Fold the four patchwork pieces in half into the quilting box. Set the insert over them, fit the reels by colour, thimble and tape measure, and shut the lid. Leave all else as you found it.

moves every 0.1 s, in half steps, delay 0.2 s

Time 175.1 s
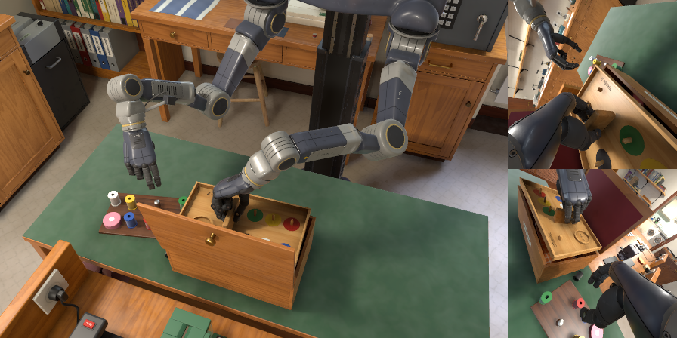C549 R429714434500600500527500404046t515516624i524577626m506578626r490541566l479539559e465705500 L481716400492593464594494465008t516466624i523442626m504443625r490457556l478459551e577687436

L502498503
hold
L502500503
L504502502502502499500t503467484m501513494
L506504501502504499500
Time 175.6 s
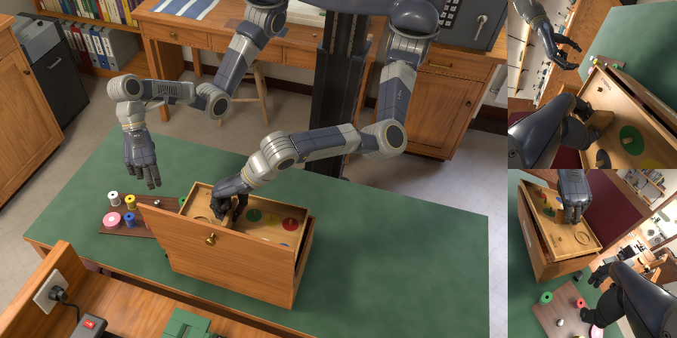C549 R429714434500600500527500404046t515516624i524577626m506578626r490541566l479539559e465705500 L481716400492593464594495465008t516466624i523442626m504443625r490457556l478459551e577687436

L503504500502504499500
L503506500502504499500
L504506502502504499500
L504506502
L504502502
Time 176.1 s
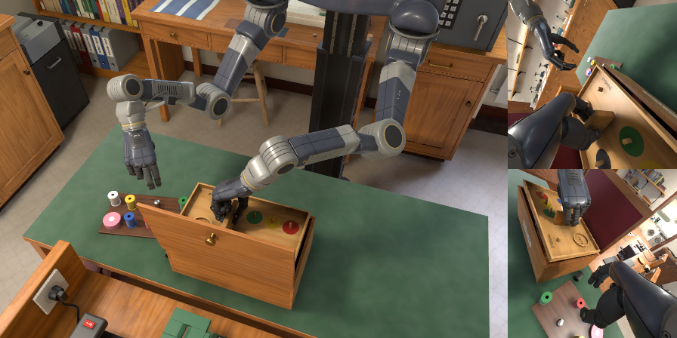C549 R429714434500600500527500404046t515516624i524577626m506578626r490541566l479539559e465705500 L481718400492593465592494462008t515465624i523442626m504443625r490457556l478459551e576687437

L504500502500502500500
hold
hold
hold
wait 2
L504496502
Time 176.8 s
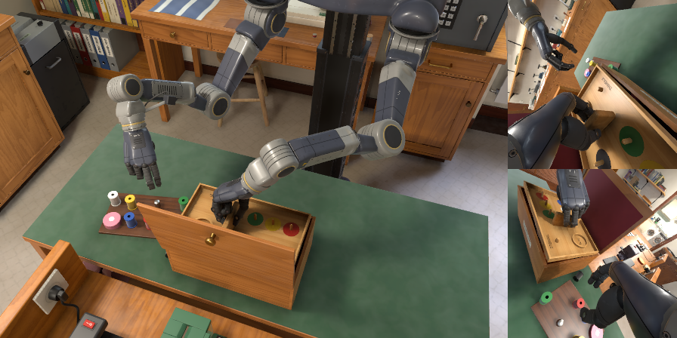C549 R429714434500600500527500404046t515516624i524577626m506578626r490541566l479539559e465705500 L481719400491594466592494461008t515465624i523442626m504443625r490457556l478459551e576687437

Lt502468484m501514493
L506496501
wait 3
L502498503
hold
L502498503498498501500
hold
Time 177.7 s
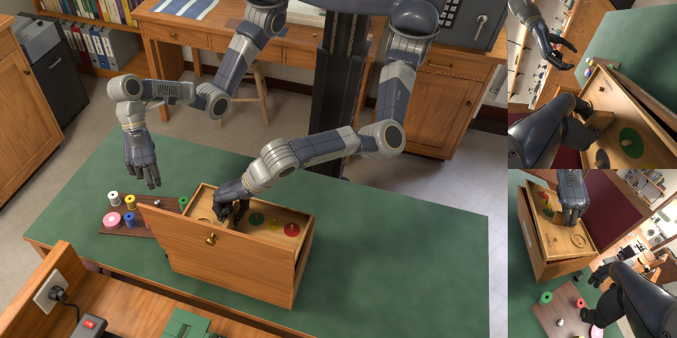C549 R429714434500600500527500404046t515516624i524577626m506578626r490541566l479539559e465705500 L482719400492594466592494461008t515466624i523443626m506443625r490457556l478459551e576687437

L502500503498498501500
L502500503498498501500
hold
hold
L501502502
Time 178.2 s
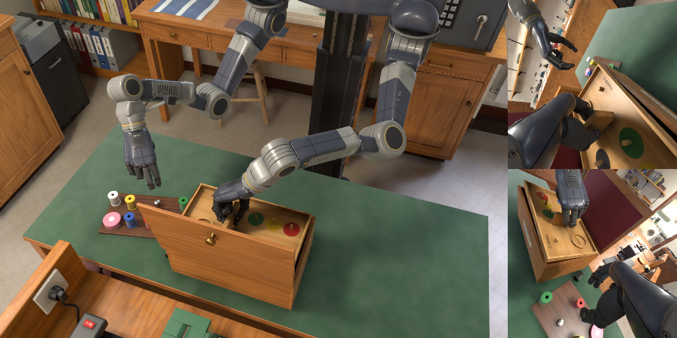C549 R429714434500600500527500404046t515516624i524577626m506578626r490541566l479539559e465705500 L482719400491593465592495462008t515466624i523443626m506443626r490457556l478459551e577688437

L501506502
L502508503
L502510503
L501498502
hold
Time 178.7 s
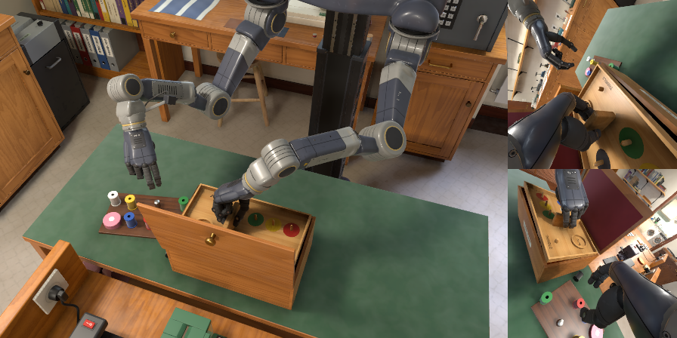C549 R429714434500600500527500404046t515516624i524577626m506578626r490541566l479539559e465705500 L481720400491593465593495462008t515466624i523443626m506443625r490457556l478459551e577689437

L501498502
L504496502
hold
hold
hold
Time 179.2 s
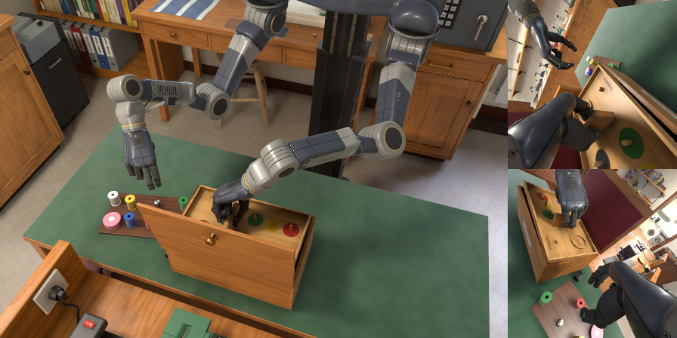C549 R429714433500600500527500404046t515516624i524577626m506578626r490541566l479539559e465705500 L481720400491593465592495462008t515466624i523443626m506443625r490457556l478459551e577689437

L502496503498498501500
Lt504467485
hold
L504496502498498501500
hold
